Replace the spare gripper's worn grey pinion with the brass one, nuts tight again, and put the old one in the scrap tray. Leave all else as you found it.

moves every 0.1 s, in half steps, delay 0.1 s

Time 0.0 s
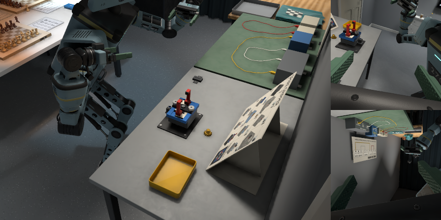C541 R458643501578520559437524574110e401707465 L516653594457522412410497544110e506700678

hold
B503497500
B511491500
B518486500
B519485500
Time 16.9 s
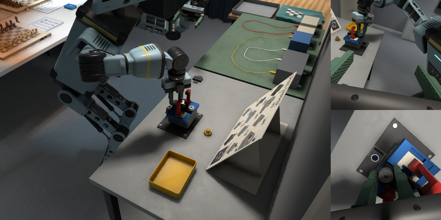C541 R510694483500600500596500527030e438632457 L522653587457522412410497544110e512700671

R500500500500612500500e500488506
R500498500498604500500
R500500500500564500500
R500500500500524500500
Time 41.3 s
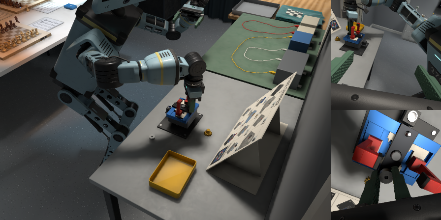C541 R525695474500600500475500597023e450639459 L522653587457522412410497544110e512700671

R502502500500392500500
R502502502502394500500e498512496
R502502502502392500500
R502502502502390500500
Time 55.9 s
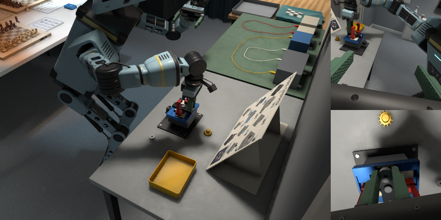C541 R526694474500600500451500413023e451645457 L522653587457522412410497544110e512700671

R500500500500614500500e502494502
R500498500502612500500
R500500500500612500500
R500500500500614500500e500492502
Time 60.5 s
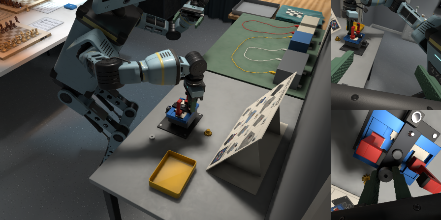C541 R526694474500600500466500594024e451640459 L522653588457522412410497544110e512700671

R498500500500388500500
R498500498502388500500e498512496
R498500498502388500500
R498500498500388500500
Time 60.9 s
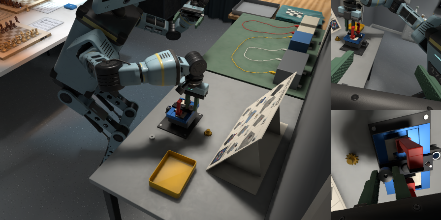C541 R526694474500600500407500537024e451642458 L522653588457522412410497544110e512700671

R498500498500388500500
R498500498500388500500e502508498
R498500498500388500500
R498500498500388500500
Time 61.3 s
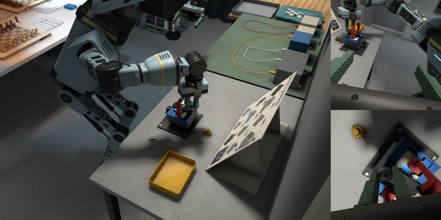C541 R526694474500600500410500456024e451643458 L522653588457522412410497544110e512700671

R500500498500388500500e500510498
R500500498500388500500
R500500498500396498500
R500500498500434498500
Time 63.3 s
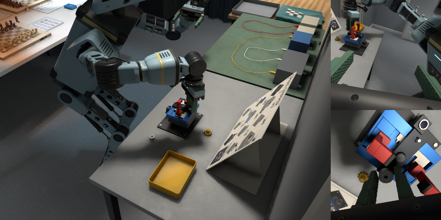C541 R526694474500600500470500595029e451640459 L522653587457522412410497544110e512700671

R500500500500612500500
R500498500500612500500e500492502
R500500500500612500500
R500502498500612500500
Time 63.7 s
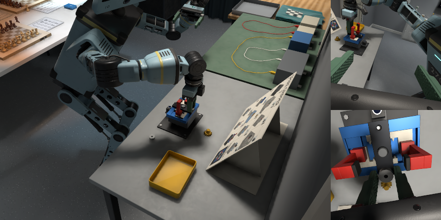C541 R526694474500600500550500586029e450639459 L522653588457522412410497544110e512700671

R500500500500612500500e502490504
R500498500500612500500
R500500500500610500500
R500500500500612502500e502494504
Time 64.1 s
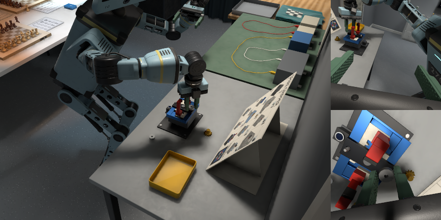C541 R526694473501600500598499520029e450636460 L522653587457522412410497544110e512700671

R500500500500612500500
R500500500500612500500
R500498500500604500500
R500500500500566500500
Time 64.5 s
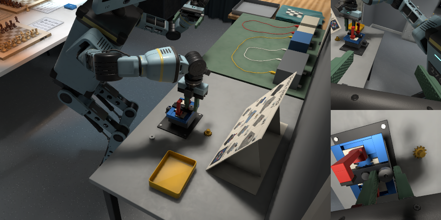C541 R526694474500600500581500441029e450634461 L522653587457522412410497544110e512700671

hold
R500500500
R500498500500500500488
hold
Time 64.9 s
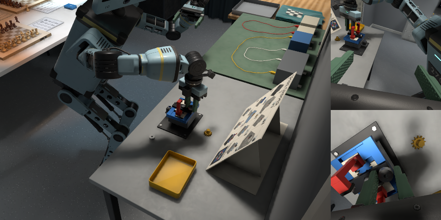C541 R526694474500600500568500427029e450632462 L522653587457522412410497544110e512700671

R500500500
hold
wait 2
R500500500500454500490e500512494
R500500500500408500500
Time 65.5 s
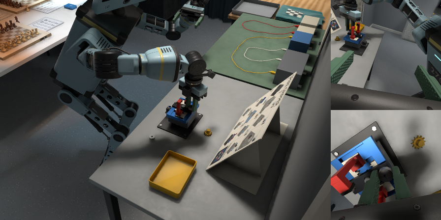C541 R526694474500600499571500430024e450632462 L522653587457522412410497544110e512700671

R500500500500392500500
R500500500500390500500e500514494
R500502500500390500500
R500502500500392500500
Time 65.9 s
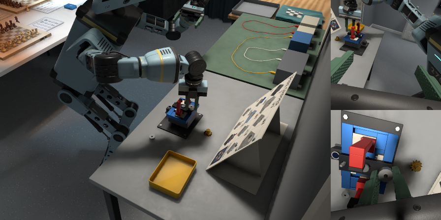C541 R526694473500600500600500503024e450635460 L522653587457522412410497544110e512700671

R500502502500392500500e502512496
R498502502500390500500
R498502500500390500500
R498502500500390502500e502514496
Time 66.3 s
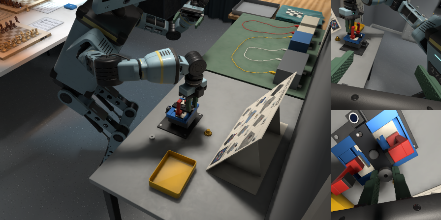C541 R526694474501600500567500574024e450637459 L522653587457522412410496544110e512700671

R498502500500390502500
R498502500500390500500
R498502500500392500500
R498502500500390500500e500512496
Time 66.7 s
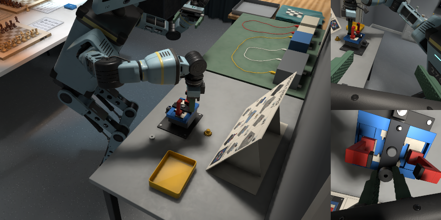C541 R526694474500600500492500600024e451639459 L522653588457522412410497544110e512700671

R498502500500390500500
R498502500500392500500
R498500500500392500500e502506498
R498500500500390500500
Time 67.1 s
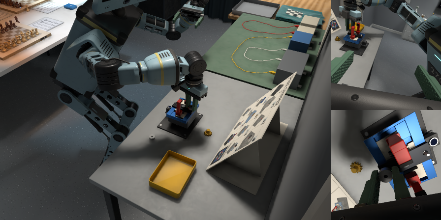C541 R526694474500600500422500562023e451641458 L522653587457522412410497544110e512700671

R498498500500390500500e504508498
R498498500500390500500
R498496500500390500500
R498496500500392500500e502508498
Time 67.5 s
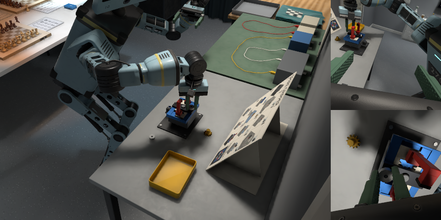C541 R526694474500600500401500485022e451643458 L522653587457522412410496544110e512700671

R498494500500390500500
R498494500500398500500
R498494500500436500500
R498494500500478500500
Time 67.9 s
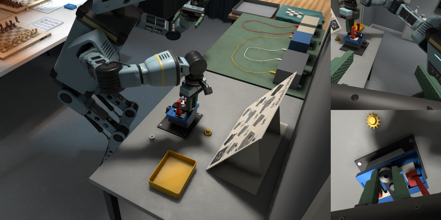C541 R526693474500600500438500421022e451644458 L522653587457522412410497544110e512700671

hold
hold
R498486500
R498474496500502500500
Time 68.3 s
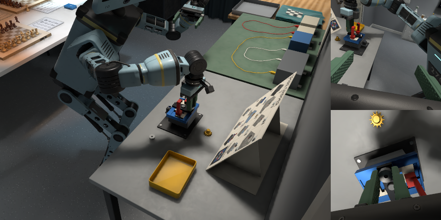C541 R526693474500600500442500419022e451643458 L522653587457522412410496544110e512700671

R494472477498512498500e488500495
R491480457496526494500
R484498441493554487500
R478510434491580479500
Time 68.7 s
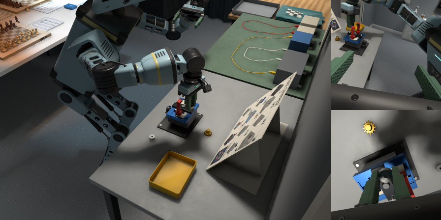C541 R524688467503600498430501428022e449643457 L522653587457522412410497544110e512700671

R470522436496592478500
R468528442501594480500e440534474
R463534451505594484500
R457540459511596489500
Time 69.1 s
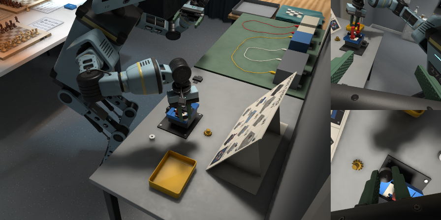C541 R518693454514598490402513488022e436647451 L522653587457522412410497544110e512700671

R452542467515596493500
R450546474518596499500
R449548484520594505500
R449550490519592511500
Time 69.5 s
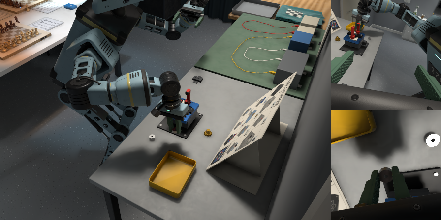C541 R508702448511599492419513557022e426653448 L522653587457522412410497544110e512700671

R454548497515574511500e478526494
R462546501511552511500
R474540500505530508500
R486532501502514504500
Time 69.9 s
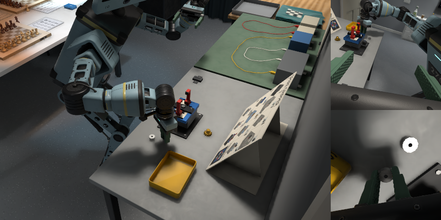C541 R498713447501600500455500590022e422658447 L522653587457522412410497544110e512700671

R494524502
R498518500
R500510500500500498500
hold
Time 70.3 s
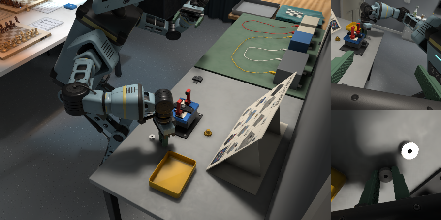C541 R497717447500600500458500591022e421659447 L522653588457522412410497544110e512700671

hold
R500500500
hold
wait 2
R502502500500500500514
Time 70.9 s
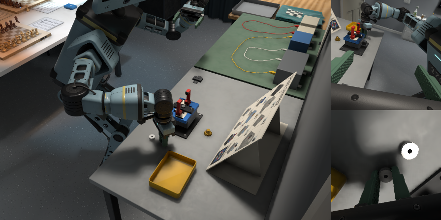C541 R497717447500600500459500591022e420659447 L522653587457522412410497544110e512700671

R502502500500500500511
R500498500
R498488500
R500474500
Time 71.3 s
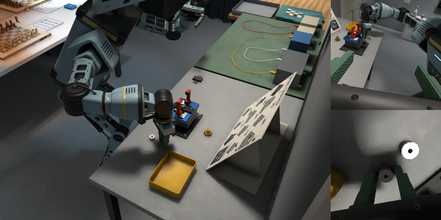C541 R497717447500600500459500591033e421659447 L522653587457522412410497544110e512700671

R502452502498498498500
R503432508496494496500
R505418516493484491500
R510414525489476487540
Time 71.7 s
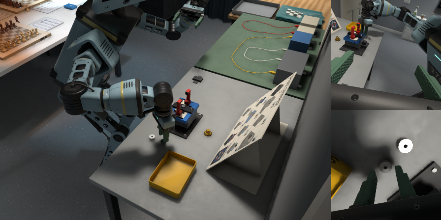C541 R498707448502600499457502590033e420657447 L522653587457522412410497544110e512700671

R516412533487472487540
R519414541487468489540
R524416552490466495540
R530416560496464502540e549454513
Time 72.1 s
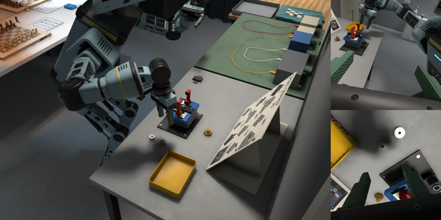C541 R501689455512599491440515579065e420653447 L522653587457522412410497544110e512700671

R536424563501466510527e563454518
R540436563505466514500
R544446563509470517500
R548456561511474517500e569436543
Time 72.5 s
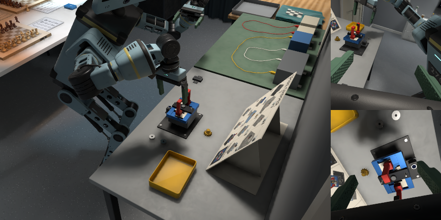C541 R508672468509599494421511561106e433642452 L522653587457522412410497544110e512700671

R543482547507482513500e551444540
R534508530504490506500e532470526
R521544513
R510574503
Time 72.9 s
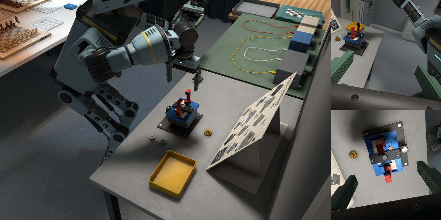C541 R517668478500600499413500549106e445632459 L522653588457522412410497544110e512700671

R502590498
R500594500
R500580500
R500562500e499526490
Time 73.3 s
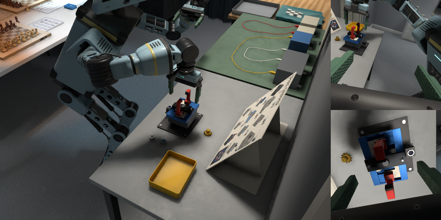C541 R518686478500600500413500549106e445637457 L522653587457522412410497544110e512700671

R500544500e499522492
R500536500
R500522500
hold
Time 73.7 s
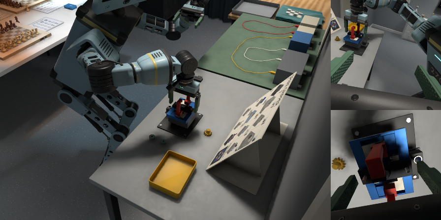C541 R518697479500600500413500549106e445642456 L522653587457522412410497544110e512700671

hold
hold
R500500500500500500474
hold
hold
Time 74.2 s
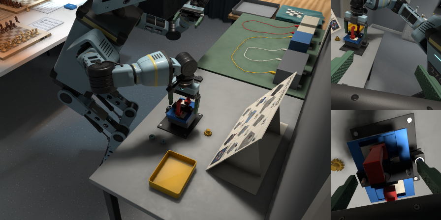C541 R518698479500600500413500549102e445642455 L522653587457522412410497544110e512700671

hold
R500494500
R500480500
R500462500
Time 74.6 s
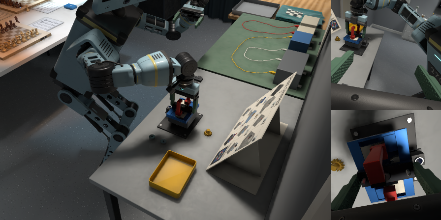C541 R518697479500600500413500549092e445642455 L522653587457522412410497544110e512700671

R500442500
R500426502
R500410502e503472512
R496412498
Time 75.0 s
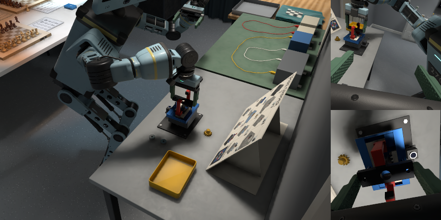C541 R518686478500600500413500549092e445637457 L522653587457522412410497544110e512700671

R491434489
R480462475496500496500
R465490453491500487500
R454510437485500483500
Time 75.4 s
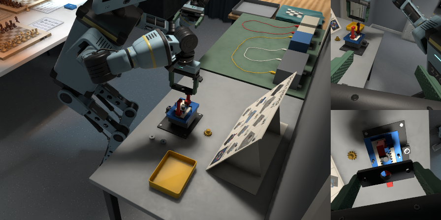C541 R516671476501600499413502549092e443633458 L522653588457521412410497544110e512700671

R453524431479500479500
R453534431478500476500
R449546428479502479500
R447556430487502483500
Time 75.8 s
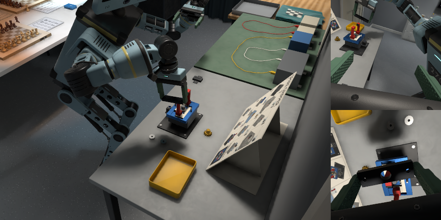C541 R506676462517597485415522547092e425643450 L522653587457522412410497544110e512700671

R444564434494500494500
R444570440504500504500
R447574448513500515500
R451578455518500523500
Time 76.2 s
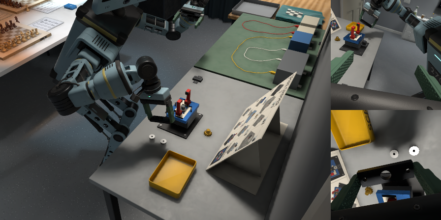C541 R494689448523595481416530546092e409660447 L522653587457522412410497544110e512700671

R456576463520500525500
R464570473520500523500
R471564480515500519500
R479556487509500513500
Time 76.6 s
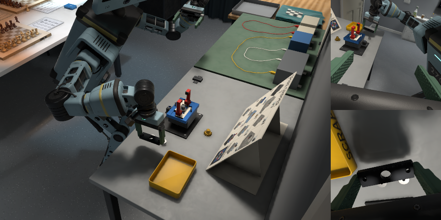C541 R485706439506600496413507549092e406665447 L522653587457522412410497544110e512700671

R489544491506500506500
R494532496
R498524498
R500516500
